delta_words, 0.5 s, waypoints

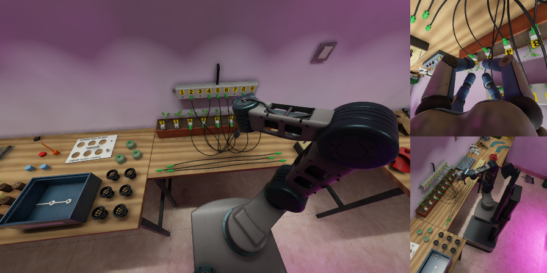R 217 481 510, 33 77 54, -31 -45 84, 29, tips 0 -24 157, 24 0 157, 0 24 158, -23 0 157. Base. Head -8 50. Camera 724, 0 77 64, 100 0 0

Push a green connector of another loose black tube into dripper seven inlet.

R right 162 down 72 near 32 cw 35t500499500i501500500m500500500r500500500 B500500500
